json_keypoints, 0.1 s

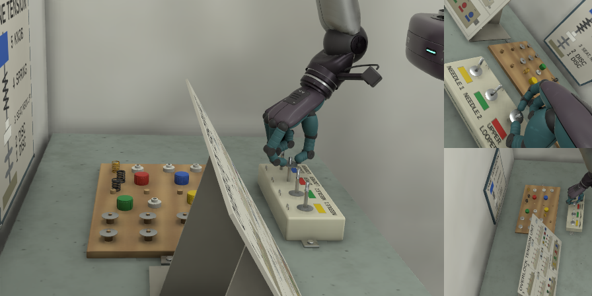R 344 -1 55, 0 0 -100, 86 50 0, 10, tips 18 29 107, 18 64 108, 6 45 63, -10 42 56, -22 42 51. Base. Camera 511 1062 423, -4 -95 -30, -100 3 5
{"arm": {"points": [343.8, -0.7, 175.3, 330.5, -8.6, 55.3, 356.8, 6.7, 55.3], "thumb": [18.0, 29.0, 106.6], "index": [17.8, 63.5, 108.1], "middle": [6.4, 45.2, 62.9], "ring": [-10.4, 42.4, 56.0], "little": [-21.8, 41.6, 51.2]}, "base": [0.0, 0.0, 0.000]}

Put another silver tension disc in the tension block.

{"arm": {"points": [344.3, 0.1, 171.8, 335.6, -5.2, 51.8, 352.9, 4.9, 51.8], "thumb": [17.4, 32.6, 104.3], "index": [18.8, 57.7, 105.6], "middle": [6.4, 44.5, 62.6], "ring": [-10.6, 42.7, 55.7], "little": [-21.1, 40.6, 52.0]}, "base": [0.0, -0.1, 0.000]}
